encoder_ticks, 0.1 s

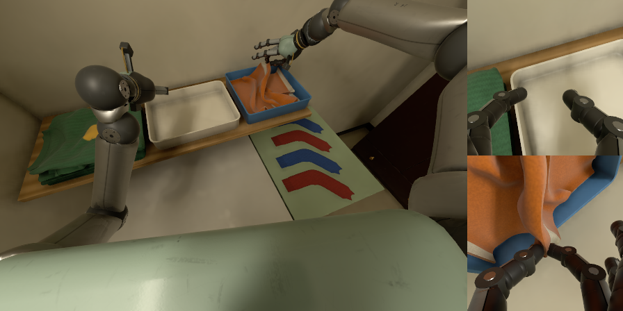R joints 105 39 -114 66 -36 21 53, 805 -242 1266, 53 43 -73, 5 85 53, 0, tips 0 -10 145, 23 78 145, 0 8 148, -23 78 145. L joints 27 19 -21 134 23 -103 85, 593 202 1325, 81 2 -59, -9 -98 -15, 40, tips 0 29 145, 23 -103 129, 0 -28 146, -23 -103 129. Torso joints 942. Base. Head -6 59. Camera 124 -9 1653, 51 -6 -86, -11 -99 0
3248,2493,749,2800,1633,2287,2654,0,0,-10,145,23,78,145,0,8,148,-23,78,145,2353,2262,1810,3575,2307,872,3015,40,0,29,145,23,-103,129,0,-28,146,-23,-103,129,942,0,0,2048,1976,2717

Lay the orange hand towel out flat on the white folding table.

3259,2519,772,2836,1617,2271,2694,0,0,23,123,23,78,145,0,-40,108,-23,78,145,2353,2262,1810,3575,2307,872,3015,40,0,29,145,23,-103,130,0,-28,147,-23,-102,129,942,0,0,2048,1976,2717
